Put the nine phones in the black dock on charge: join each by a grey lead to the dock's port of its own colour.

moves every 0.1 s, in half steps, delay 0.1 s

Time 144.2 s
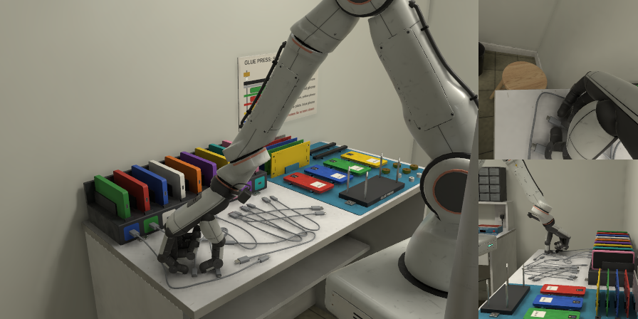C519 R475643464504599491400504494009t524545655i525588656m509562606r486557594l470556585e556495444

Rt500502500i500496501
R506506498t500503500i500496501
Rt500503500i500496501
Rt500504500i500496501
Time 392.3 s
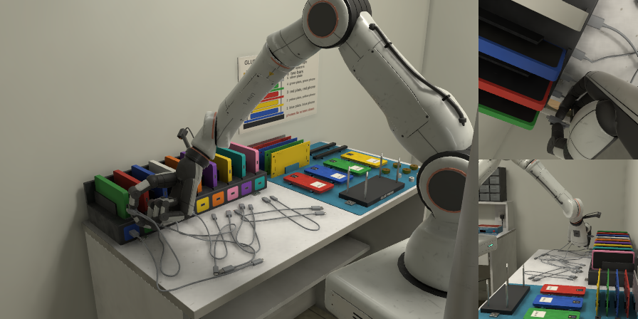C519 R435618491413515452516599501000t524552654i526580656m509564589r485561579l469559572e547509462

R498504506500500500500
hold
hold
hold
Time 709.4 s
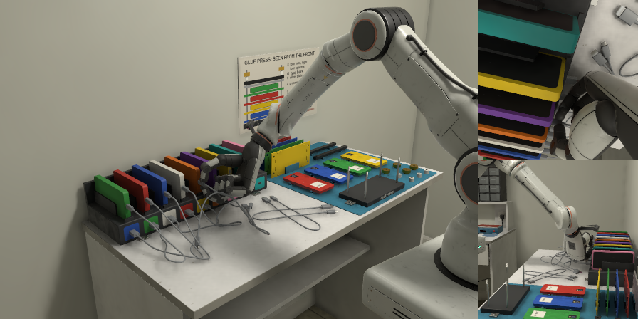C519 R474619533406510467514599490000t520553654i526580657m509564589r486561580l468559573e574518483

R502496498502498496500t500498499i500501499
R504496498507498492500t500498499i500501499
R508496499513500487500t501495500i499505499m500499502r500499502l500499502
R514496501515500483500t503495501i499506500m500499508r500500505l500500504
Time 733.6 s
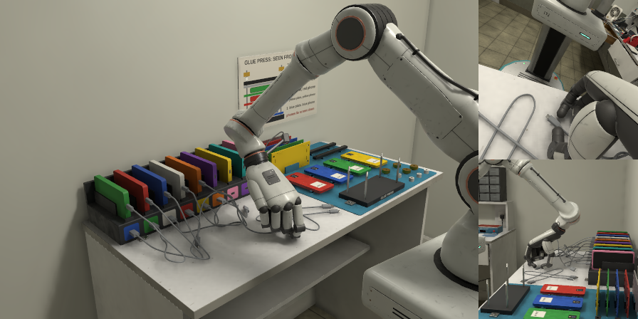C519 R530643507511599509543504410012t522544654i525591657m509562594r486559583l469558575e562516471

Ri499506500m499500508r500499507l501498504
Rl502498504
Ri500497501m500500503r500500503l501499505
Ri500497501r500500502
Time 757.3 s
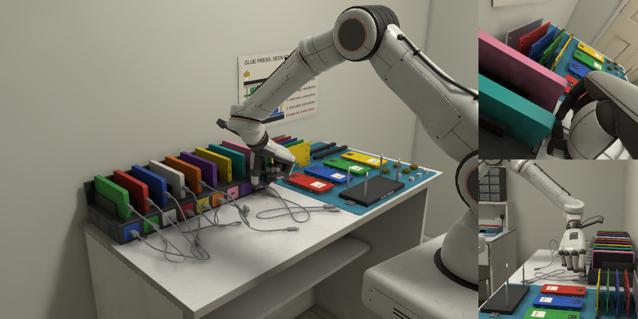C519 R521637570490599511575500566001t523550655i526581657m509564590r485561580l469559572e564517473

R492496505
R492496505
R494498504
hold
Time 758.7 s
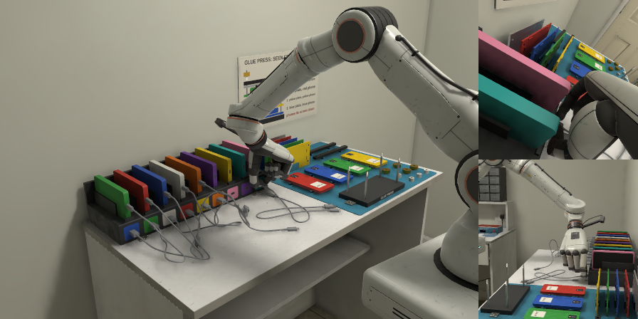C519 R520636570490599511575500566001t523550655i526581657m509564590r485561580l469559572e563517474

hold
Rt505521489i504480488
R500500500t501506497i501494497
Rt500499500i500501500r501500500l499500500
Rt500498500
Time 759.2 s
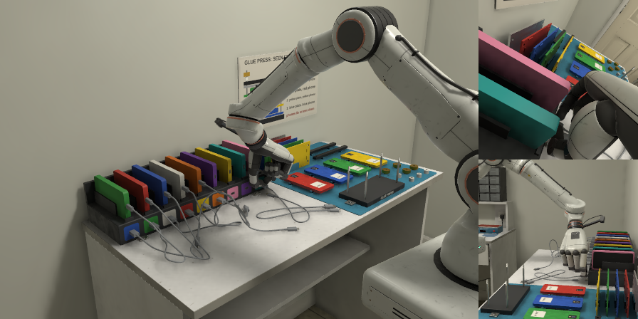C519 R520636570490599511575500566001t523550655i526581657m509564590r485561580l469559572e563517474

Rt500497500i500503500
R500498498t500497500i500503500
R500498498t500496500i499506500m500499503r500499502l501500502
Rt501498500m500499508r499499502l502496504
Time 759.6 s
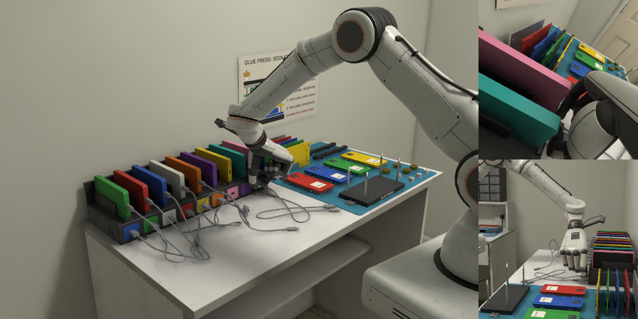C519 R519637570490599511575500566005t523548655i526584657m509564590r486561580l468559572e563517474

Ri500502500m500498510r499497508l501498504
Ri500500499m499499510r499498506l501498507
Rm499500507r500499504l501499506
Rm500500503r500500503l501499505
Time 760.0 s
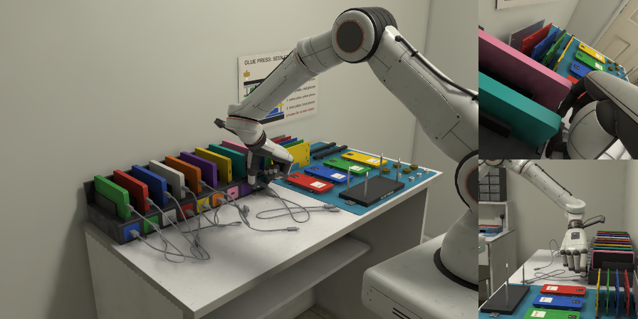C519 R519637570490599511575500566008t524545655i525588657m509561600r486558587l469556578e563517474

R504498498m500500503r500500503
Rr500500503l501500503
R504498498502498500500r500500503
R504498494502498502500m500501501r500500503
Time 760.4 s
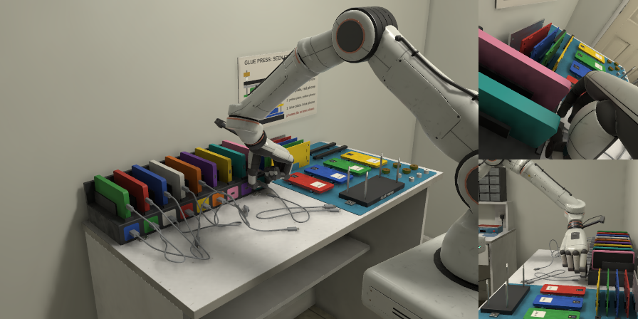C519 R520637570490599511575500566008t524545655i525588657m509561605r486558591l470555583e563517474

R509500491504498506500r500499502
R513500487507498511500
R517502483511496515500
R515504483511494517500
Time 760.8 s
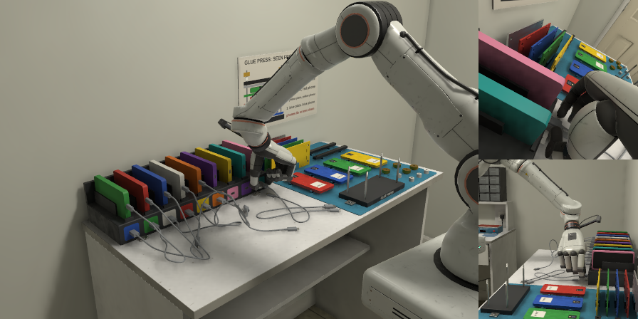C519 R521637569486598514573501568008t524545655i525588657m509562605r486557593l470555585e565514472

R511504487511494517500
R509504493511496517500
R507504493509496515500
R504502494505498508500
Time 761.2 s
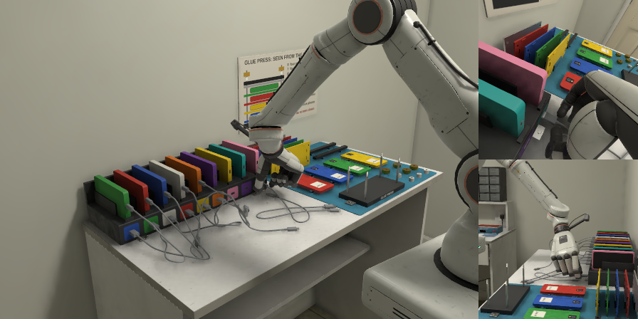C519 R522638567473594522570504571008t524545655i525588657m509562605r486557594l470555585e570508469

hold
hold
hold
hold
Rt500503500i500497500
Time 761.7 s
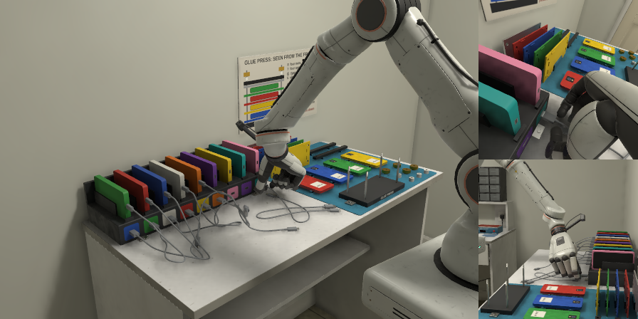C519 R522638566469592524569505572008t524545655i525588657m509562605r486557594l470555585e571507468

Rt500505500i500495500
R504500500
Rt500503500i501495500
Rt500503500i500496500
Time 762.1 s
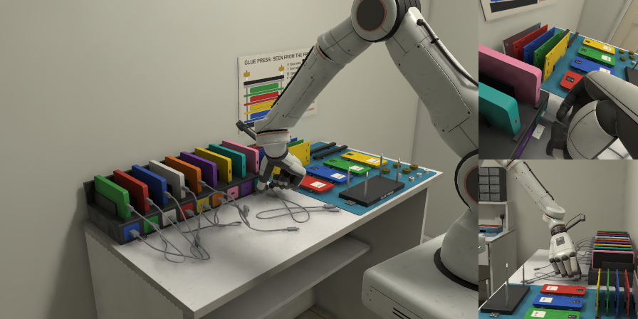C519 R523639566469592523570505572002t524550655i525584657m509562605r486557594l470555585e571507468

hold
R500498502t500501499i500497499
R498498506t501506496i502492496m500500497r500501497l500501497
R495498508t501510495i502488494m500499495r500500496l501500496
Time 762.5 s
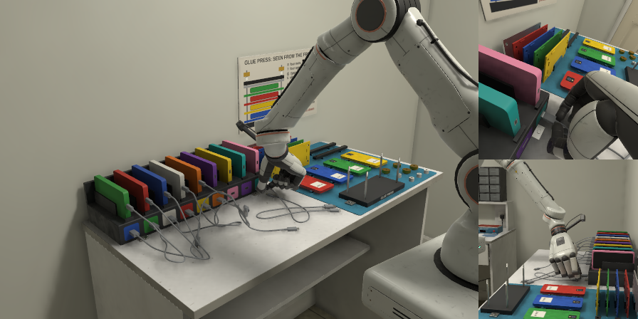C519 R522639567470592523570505572000t524552654i526581657m509562605r486557593l470555585e571507469

R493496507i502490495r500500496l501501496
R489494507t502508496i502492496m500500495r500500496l501501496
R487494509t502507497i501493497m500500495r500500496l501501496
R487494511t502506497m500500496r500501496
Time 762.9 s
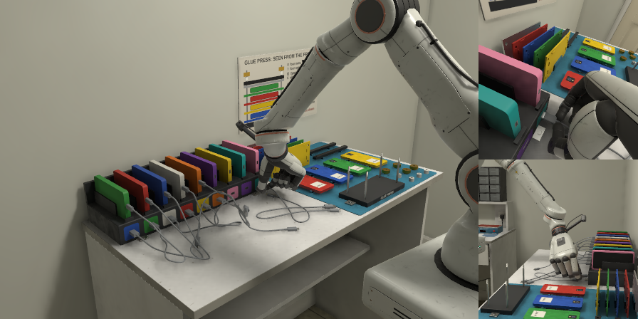C519 R523639567470592523570505571000t523553654i526580656m509561599r486557588l470557579e570508469

R485494513i501493497m500500496r500501496l500501497
R483494513m500500496r500501496l500501497
R483494511t502505498i501493497m500500496r500501496l500501497
Rm500501496l500501497
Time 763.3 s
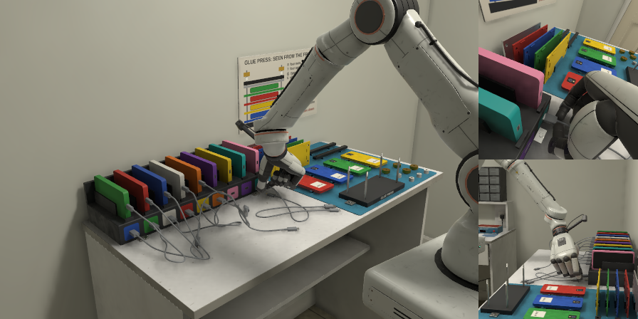C519 R522639568470592524570505571000t523553654i526580656m509561593r486558583l470558575e570509470

Rt502506498r499502498
R483496509
Rt503506497i502492496m500502499r499502499l500501499
Rt503509496i502489495l500501500
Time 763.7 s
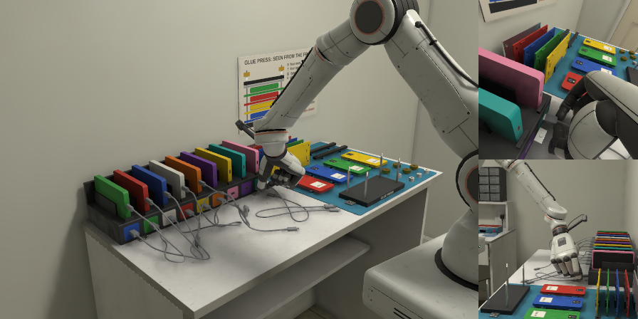C519 R522639568469592524570505571000t522553654i526581656m509562590r486560580l469559573e570509470

Rt505518491i504481490m500500501r500501501l501500501
R481494511t506526486i506474484m500500501r500500501l501499501
R479494514r500501500
R477494516t506526485i506474484m500501499r500501499l500500499
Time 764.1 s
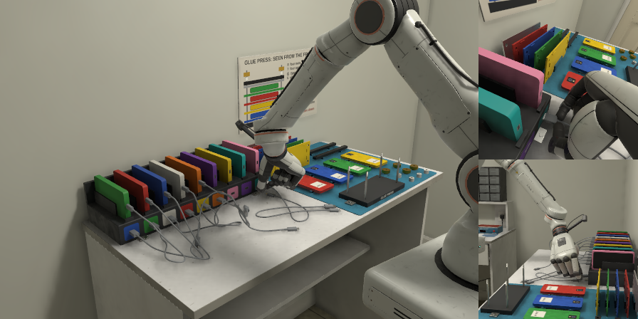C519 R522639568469592524571505571000t523555653i526578655m509563590r486560581l469559573e570509470

Rt504522488i504480488
Rr500500499
hold
Ri505479487
R481492517i504479488
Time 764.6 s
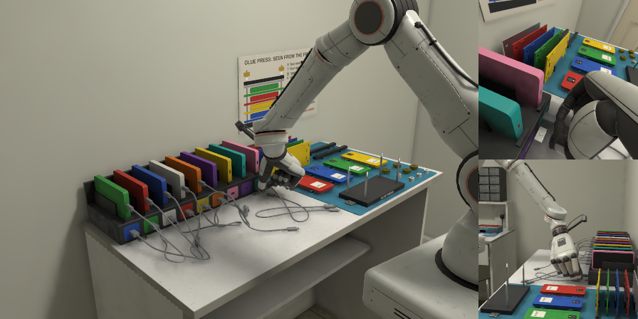C519 R522639568469592525571505570000t524559652i527574653m509564589r486561580l469559572e570509470

R490492505t503514492i502487493m500500503r500499502l501499502
R500492494t502498499i500503500m500499505r500495505l501497508
R500494494t500486503i498514503m500496512r500497512l501498507
Rt498484503i496516503m500497511l501498509
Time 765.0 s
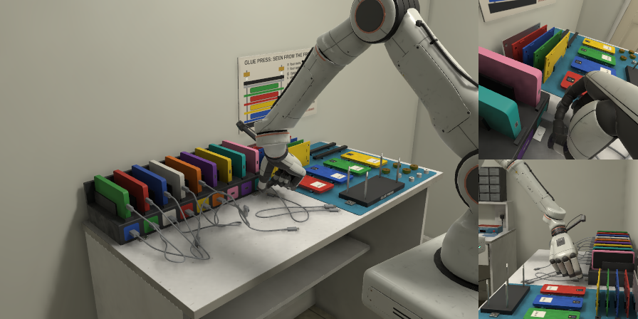C519 R522639567469592524570505571000t526558652i528575653m509563594r486557584l469556577e570508469

Rt499485503i497516504m499500510r500500506
R504496496t500495500i498506501r500500503
R506494494t500500499i499500500
R509490493i500497500l500500501
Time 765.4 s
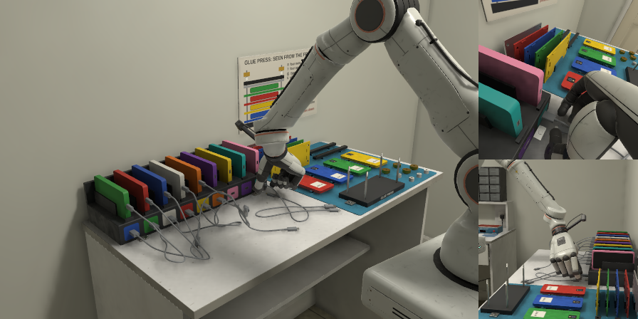C519 R522638567469592524570505572013t524542655i525592657m508562605r486557593l470555584e570508469

R517482485
R524472478500502500500
R520466476500508498500
R510468471498516494500
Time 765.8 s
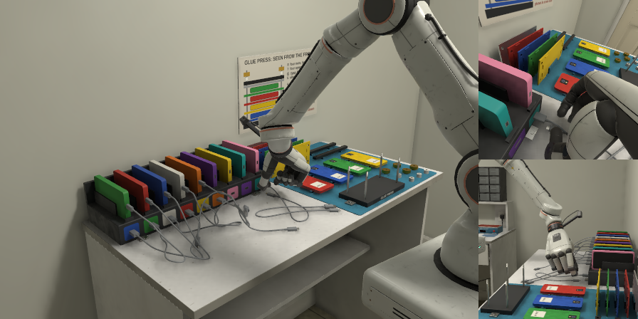C519 R526634563470592524571504571011t524544654i525590657m508562605r486557594l469555585e573504466

R494476455493522489500
R477480440489524487500
R459488431489524489500
R447494430489522491500
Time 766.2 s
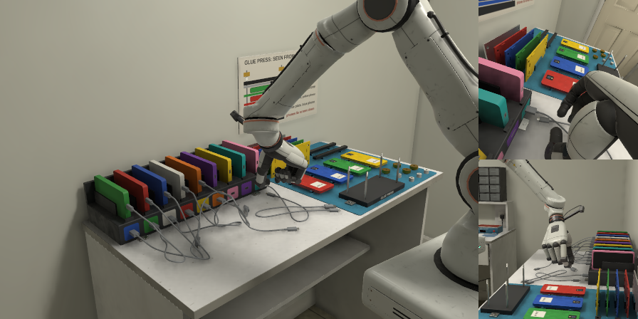C519 R524629553480595524581502558011t524544654i525590657m508562605r486557594l469555585e571502461

R439500435487520493500
R435504439484518495500
R438506445486520497500
R446510454486524499500
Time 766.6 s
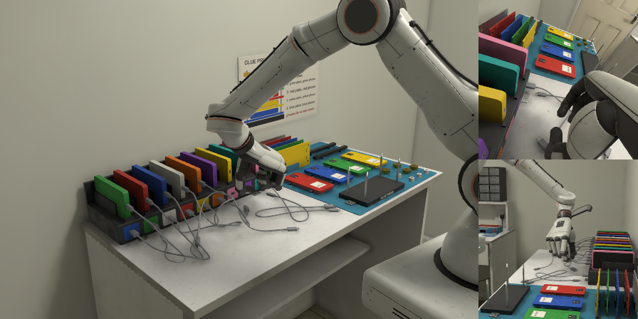C519 R511629539488598518589502545011t524544654i525590657m508562605r486557594l469555585e562507458

R462518467488520497500
R479526480490516497500
R493518491492508499500
R500506498
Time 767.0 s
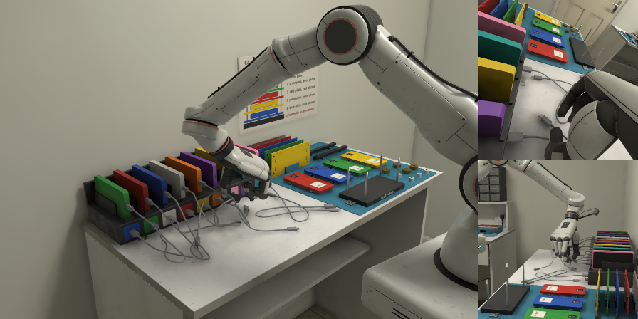C519 R504633533493599513595503532011t524544654i525590657m508562605r486557594l469555585e553516460

hold
R502498500500500500500
hold
hold
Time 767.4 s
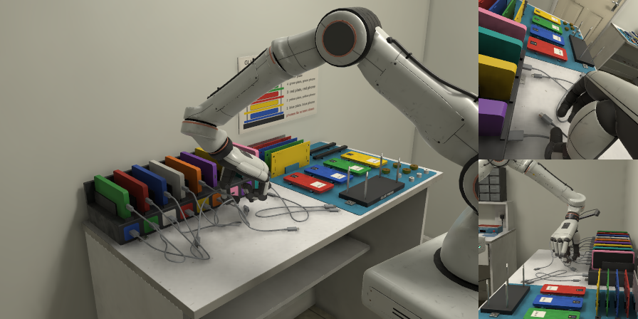C519 R504634533493599511595503531011t524544654i525590657m508562605r486557594l469555585e553517461

hold
hold
R506504502500504506500
R509512511501510516500
R513518517500512524500
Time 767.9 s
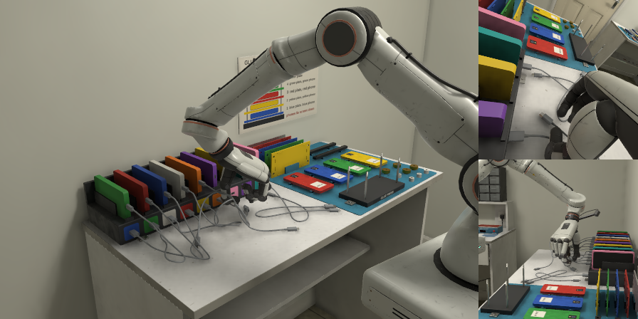C519 R504635533490599512595506529011t524544654i525590657m508562605r486557594l469555585e553517461

R513520517498514524500
R511520513498512520500
R506522506
R504518500
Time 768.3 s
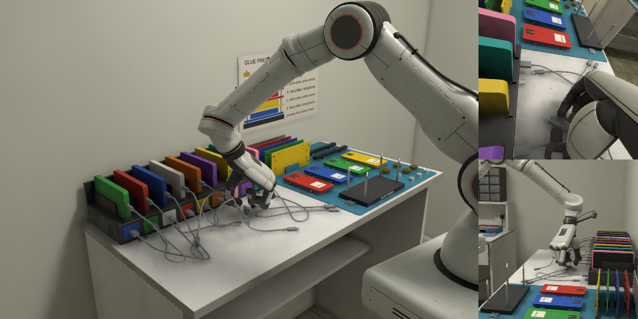C519 R505639537476596513596521521011t524544654i525590657m508562605r486557594l469555585e557514464

R500514500
R502510500t500500501
R502506498
hold
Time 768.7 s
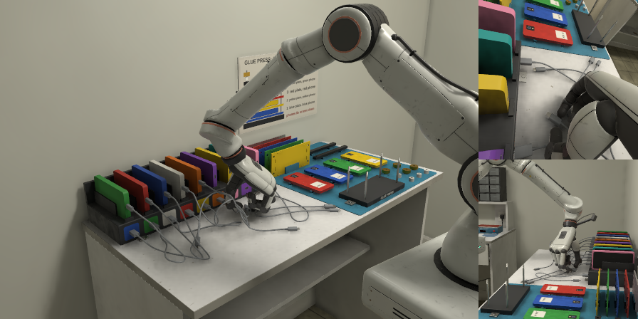C519 R505642537476596513596521521011t524543655i525589656m508562605r486557594l469555585e557516465

hold
R502502500i499501500
R504498502
R504498504500498502500t500501499
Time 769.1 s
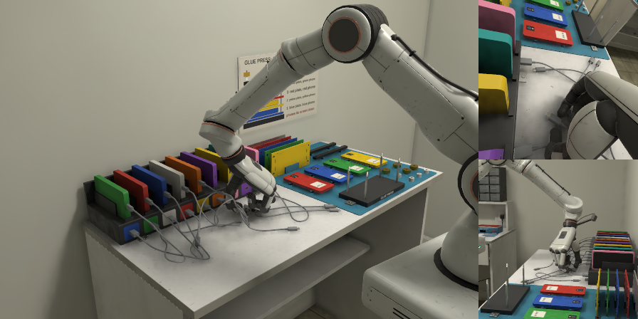C519 R505642537477596513596520521011t524543655i525589656m508562605r486557594l469555585e556516465

R504500506
Ri500501501
hold
R502500502
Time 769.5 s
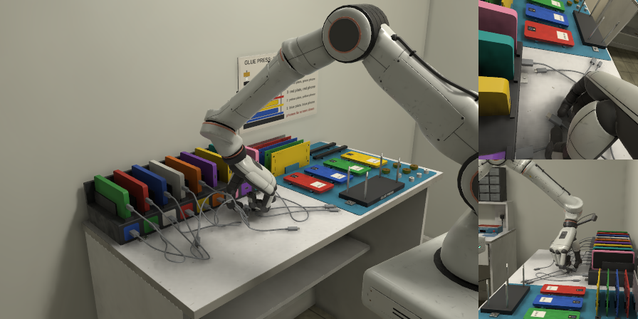C519 R505642538476596513595521521010t524545654i525589656m508562605r486557594l469555585e557516465

hold
hold
Rt500504500i500495500
R504502502
